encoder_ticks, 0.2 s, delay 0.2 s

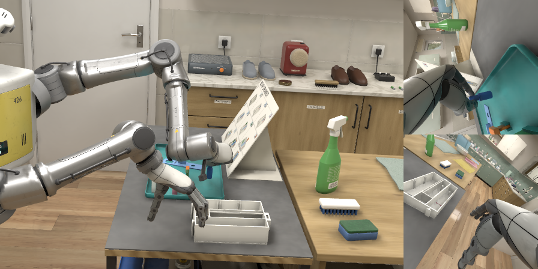R joints 73 43 -48 85 -118 75 -149, 711 -63 134, 2 1 -100, 93 37 2, 104, tips 9 -10 133, 25 112 135, 7 113 135, -11 113 131. L joints 100 52 -123 102 77 -106 91, 602 420 78, -59 57 -57, -70 -72 0, 2, tips 16 -36 134, 18 -62 135, 7 -47 70, -11 -46 63. Torso joints 645. Base. Camera 1211 -1119 760, -37 87 -33, 91 41 6
2884,2534,1497,3014,704,2899,348,104,9,-10,133,25,112,135,7,113,135,-11,113,131,3191,2644,653,3209,2923,847,3084,2,16,-36,134,18,-62,135,7,-47,70,-11,-46,63,645,0,0,2048

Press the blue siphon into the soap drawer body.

2884,2534,1497,3014,704,2899,348,104,9,-10,133,25,112,135,7,113,135,-11,113,131,3188,2646,652,3210,2918,851,3090,0,15,-42,133,18,-56,133,7,-48,70,-11,-45,63,645,0,0,2048
